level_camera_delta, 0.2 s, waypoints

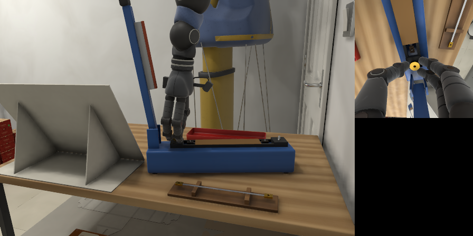R -12 246 738, -12 99 3, -32 -1 -95, 19, tips 0 -22 177, 15 21 179, -15 19 178. Base. Camera 356, -1 27 96, 100 4 0

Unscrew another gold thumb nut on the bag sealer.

R500500500500518500490t500506500i500494500m500497500 B500500500
